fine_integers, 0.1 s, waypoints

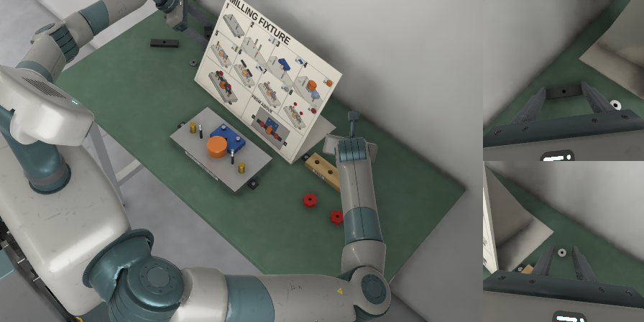R 787 -82 896, 53 40 -75, 60 -80 0, 45. L 753 518 868, 52 -39 -76, -60 -80 0, 90. Camera 3 -549 2124, 35 41 -84, 78 -63 2
78678,-8160,89621,-26028,-8705,-9919,4504,75255,51811,86799,26156,-8681,9722,8953

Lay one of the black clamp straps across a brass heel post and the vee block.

78666,-8151,89655,-26026,-8719,-9902,4542,75248,51757,87727,26135,-8731,9735,7962
